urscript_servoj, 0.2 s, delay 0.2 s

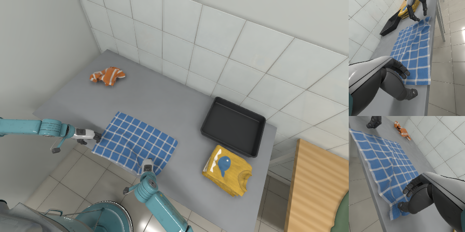R joints 92 57 -81 129 56 -67 49, 500 -161 835, -1 0 -100, 89 46 -1, 26, tips 15 26 125, 21 67 125, 4 68 125. L joints 101 61 -88 124 76 -60 21, 487 184 840, -7 7 -100, -70 71 10, 43, tips 15 -18 124, 21 -76 125, 4 -76 126. Torso joints 166. Base. Camera 406 -290 1692, 45 15 -88, 45 -89 7
servoj([1.6046, 0.9878, -1.4205, 2.2453, 0.9788, -1.1673, 0.8536]) # right
rq_move(186) # right
set_thumb([0.015, 0.026, 0.125]) # right
set_index([0.021, 0.067, 0.125]) # right
set_middle([0.004, 0.068, 0.125]) # right
servoj([1.7542, 1.0626, -1.5370, 2.1644, 1.3253, -1.0409, 0.3647]) # left
rq_move(140) # left
set_thumb([0.015, -0.018, 0.124]) # left
set_index([0.021, -0.076, 0.125]) # left
set_middle([0.004, -0.076, 0.126]) # left
set_torso([0.166])
set_base([0.000, 0.000, 0.0000])

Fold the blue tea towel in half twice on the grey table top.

servoj([1.6176, 0.9019, -1.4498, 2.2742, 0.8543, -1.3577, 1.1832]) # right
rq_move(185) # right
set_middle([0.004, 0.068, 0.124]) # right
servoj([1.7243, 1.0047, -1.5371, 2.1560, 1.2480, -1.0058, 0.4341]) # left
set_thumb([0.015, -0.017, 0.124]) # left
set_middle([0.004, -0.077, 0.125]) # left
set_base([0.000, 0.000, 0.0001])
